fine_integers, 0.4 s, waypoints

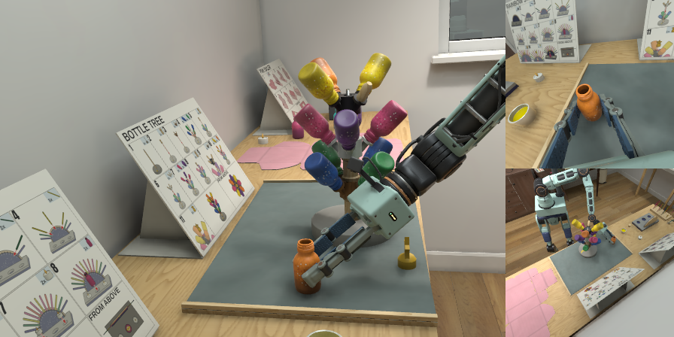R 437 526 51, 58 58 -57, 71 -70 0, 43. Base. Camera 58 1218 458, 55 -79 -28, -83 -55 -8
43744,52634,5141,-23104,-9680,-12165,4345,0,0,0

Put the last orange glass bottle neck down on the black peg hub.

41951,52199,8578,-23372,-13986,-12535,3299,1,0,1
